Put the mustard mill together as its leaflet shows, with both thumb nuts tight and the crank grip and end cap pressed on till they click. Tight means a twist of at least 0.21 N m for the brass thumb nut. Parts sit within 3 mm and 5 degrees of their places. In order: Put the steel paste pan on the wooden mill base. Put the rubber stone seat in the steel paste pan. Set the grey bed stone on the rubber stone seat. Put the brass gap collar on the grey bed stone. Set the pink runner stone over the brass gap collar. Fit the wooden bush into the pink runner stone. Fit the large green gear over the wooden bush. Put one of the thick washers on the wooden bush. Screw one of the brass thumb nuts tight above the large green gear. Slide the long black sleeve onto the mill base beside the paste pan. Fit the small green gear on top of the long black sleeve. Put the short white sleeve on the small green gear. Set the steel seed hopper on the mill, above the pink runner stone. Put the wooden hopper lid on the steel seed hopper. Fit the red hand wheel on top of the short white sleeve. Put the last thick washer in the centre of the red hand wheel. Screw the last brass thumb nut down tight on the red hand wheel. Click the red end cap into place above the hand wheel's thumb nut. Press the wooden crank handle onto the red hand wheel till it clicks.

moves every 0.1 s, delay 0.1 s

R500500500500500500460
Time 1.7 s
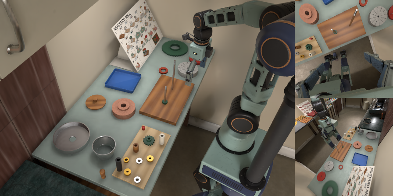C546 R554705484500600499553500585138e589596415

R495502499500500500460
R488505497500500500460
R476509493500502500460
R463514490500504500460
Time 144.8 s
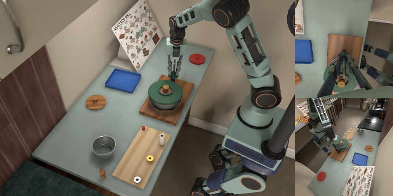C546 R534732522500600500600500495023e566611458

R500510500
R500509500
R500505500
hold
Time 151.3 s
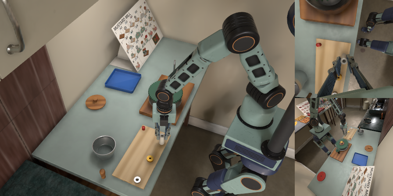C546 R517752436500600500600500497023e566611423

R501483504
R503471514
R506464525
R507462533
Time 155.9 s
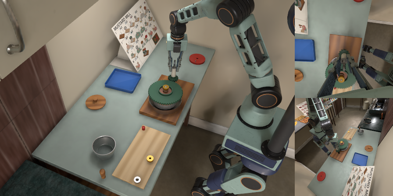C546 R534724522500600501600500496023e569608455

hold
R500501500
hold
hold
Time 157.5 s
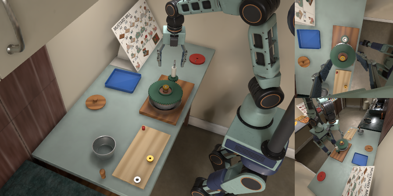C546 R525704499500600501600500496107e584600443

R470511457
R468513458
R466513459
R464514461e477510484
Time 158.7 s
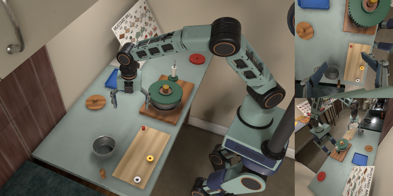C546 R478724450501600501600499496124e554619425

R463520466
R464521467
R465523466499500501500
R466524467e477536488
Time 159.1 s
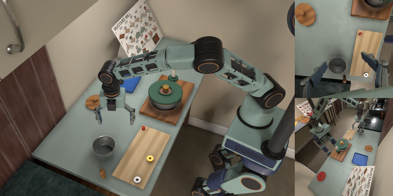C546 R462734434501600500600499496124e543633420

R470525470
R479522477
R488516487
R494508495
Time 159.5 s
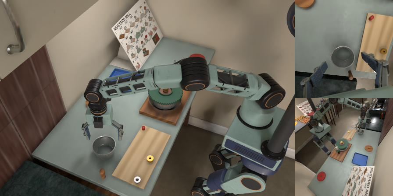C546 R453743424501600501600499496124e536646416

R498504499
hold
hold
hold
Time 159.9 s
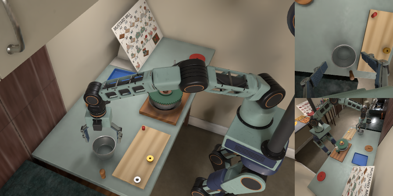C546 R452744424500600500600500496124e535646416

hold
hold
R500504500
R499510500
R499516500
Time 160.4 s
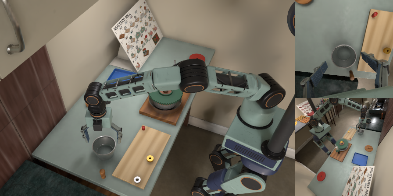C546 R452746424500600500600500496124e535647416

R499519501
R500516501
R501511500
R500506500
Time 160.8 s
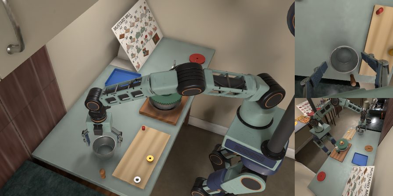C546 R452753424500600500600500496124e534650416

R500503500
R500501500
hold
R500500499500500500460
R500500500500500500460
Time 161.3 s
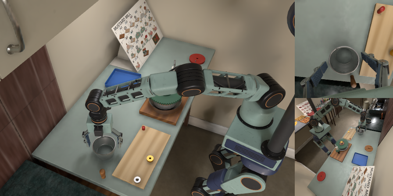C546 R452753424500600500600500496124e533651416

R500500500500500500460
R500500500500500500460
R500500500500500500460
R500500500500500500490
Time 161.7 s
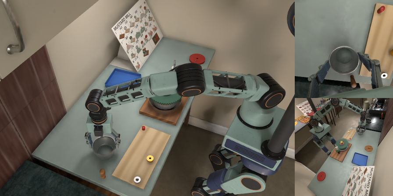C546 R452753424500600500600500496103e533651416

R500500500500500500490
R500500500500500500490
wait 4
R501492501
R503482503
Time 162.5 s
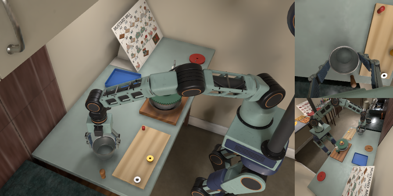C546 R452752424500600500600500496103e534650416

R511471511
R519464520
R526463527
R530466530
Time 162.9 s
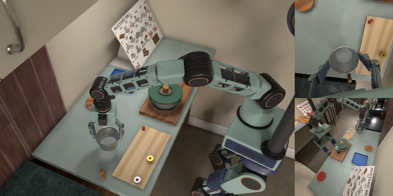C546 R460738432499600500600501496103e541636419

R532470532
R533472534
R534474535e524472510
R535475536
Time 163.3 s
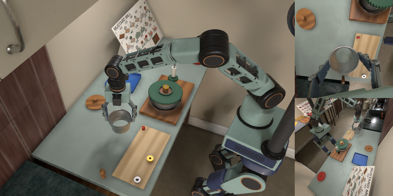C546 R474726446499600500600501496103e552621424

R535477536
R535479536
R536481538501500499500
R537483537
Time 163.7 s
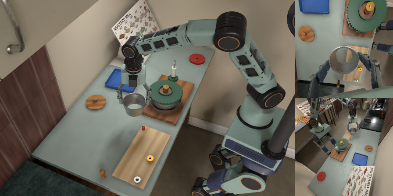C546 R489717462499600500600501497103e564611430

R537485538
R537488538
R538491539
R538494539
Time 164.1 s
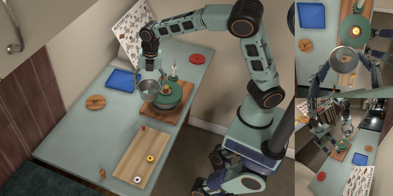C546 R506711479499600500600501497103e574604437

R536499538
R534503535
R525505526
R517505517e501500502
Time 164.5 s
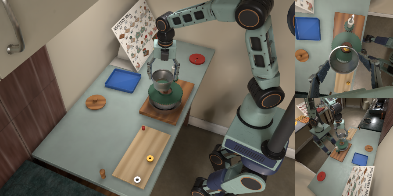C546 R520712493499600500600501497103e580602443

R508503508
R503501503
hold
hold
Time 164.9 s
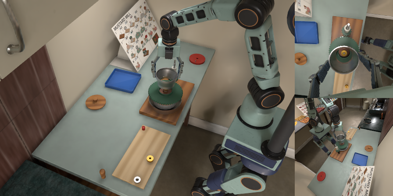C546 R522713496500600500600500496103e579602442

hold
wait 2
R500505500
R500510500
R500511500
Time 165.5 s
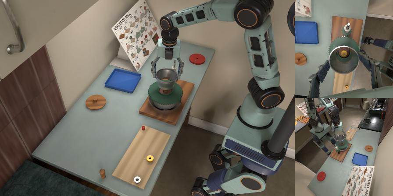C546 R522715496500600500600500496103e578603443

R500510500
R500511500
R500512500
R500511500
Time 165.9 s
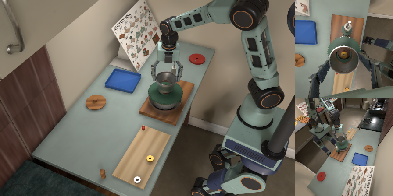C546 R522720496500600500600500496103e575604443

R500510500
R500510500
R500508500
R500505500
